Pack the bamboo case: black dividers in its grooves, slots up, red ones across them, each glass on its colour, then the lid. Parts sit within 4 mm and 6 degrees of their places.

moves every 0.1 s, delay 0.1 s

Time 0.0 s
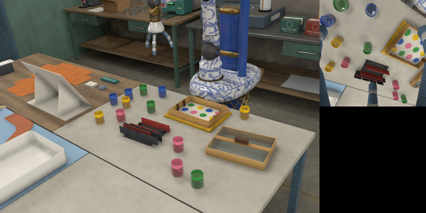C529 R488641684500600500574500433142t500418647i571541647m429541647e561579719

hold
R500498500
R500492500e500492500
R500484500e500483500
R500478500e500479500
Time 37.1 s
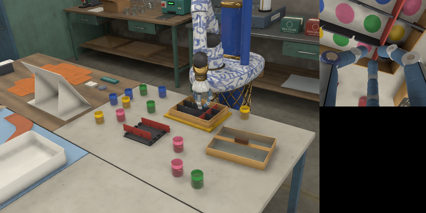C529 R539700618501600502561501421019t500482646i515509647m485509646e546567658

R470500490500518500500
R470500491500518501500
R471500491499518501500
R471500491499518501500
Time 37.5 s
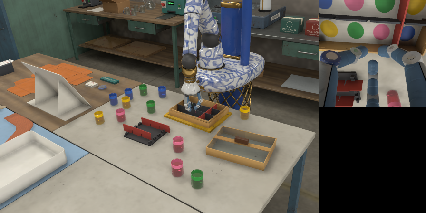C529 R524700614501600502533501406020t500482646i515509647m485509646e540571656

R470501491500518500500
R470501491500518500500
R471500491500518501500
R471499491499518501500
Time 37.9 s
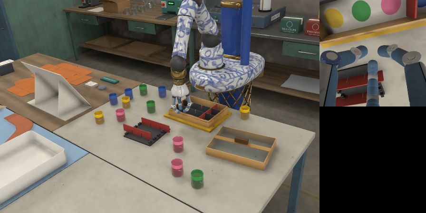C529 R513701610502600502509501400020t500482646i515509647m485509646e536573654

R471500491499518501500
R471501491500518501500
R472501490500518500500
R471501491500518500500
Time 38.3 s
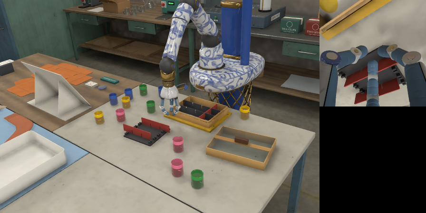C529 R498701606501600501477502403020t500482646i515509647m485509646e530579650

R471501491500518501500
R471502491500518501500
R472503492499518501500
R475504493499515501500
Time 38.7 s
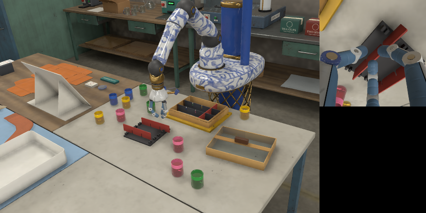C529 R485702603501600501451501413020t500482646i515509647m485509646e526586647

R480504494500512501500
R489502496
R497500499500502500500
hold
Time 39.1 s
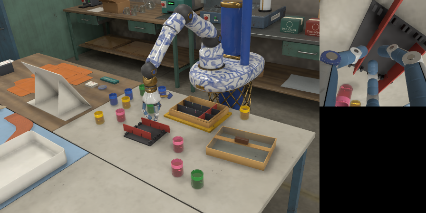C529 R479703601501600501442502419020t500482646i515509647m485509646e524589645

hold
R501506500499499500500
R501513500t500502500i498499500m502499500
R500515500t500504500i496497500m504498500
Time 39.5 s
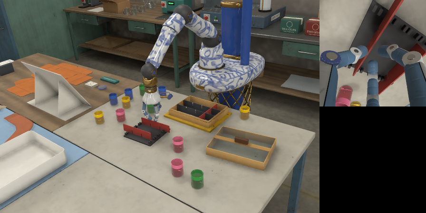C529 R479706601501600501442501419019t500482646i515509647m485509646e523591645

R500513500t500504500i496497500
R500509500t500504500i495497500m504498500
R500506501t500504500i495498500m504498500
Rt500504500i495498500m504498500
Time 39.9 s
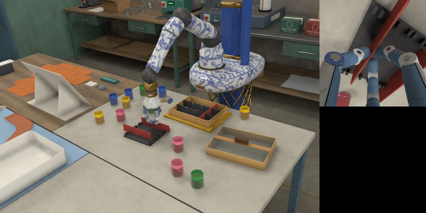C529 R479710601501600501442501419010t500487646i511506647m489507646e522593644

R500500500t500504500i495497499m504497500
Rt500499500i499499499m504497500
Rm504497500
Rt500506497i494496496m506496496
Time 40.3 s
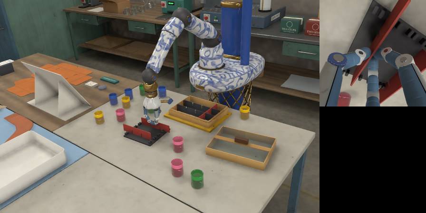C529 R479711601501600501442501419005t500487647i508505647m493505647e522593643

Rt500517491i480488487m518489486
Rt500526484i470483475m528483474
Rt500527482i468481471m531482471
R500498500m530482471
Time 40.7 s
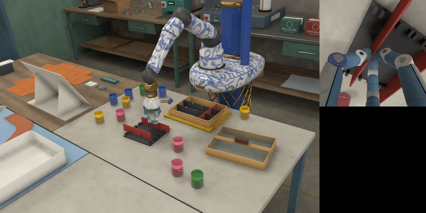C529 R479711601501600501442501419000t500491646i505504645m495503646e522593643

R500489500
R501479501500499500500
R507472504500495500500
R514470506500490500500e514476511
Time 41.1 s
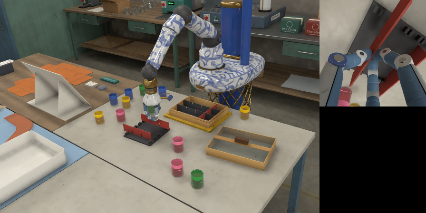C529 R481703602501600500445501417000t500491646i505504645m495503645e524588646

R520476509500486499500e514477512
R524484511500483498500
R525490512500482499500
R525495513500482499500
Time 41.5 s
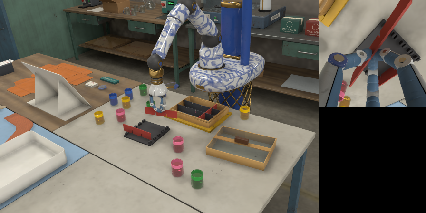C529 R491695606501600500467500406000t500491646i505504645m495503645e530578652

R526498513500481498500
R525499513500481499500
R525500514501482499500
R525500514501482498500
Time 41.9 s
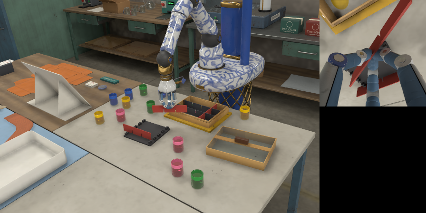C529 R501694611503600500492500400000t500491646i505504645m495503645e532573656

R525500513500481498500
R525500514500481499500
R526500514501482499500
R526500513501482499500
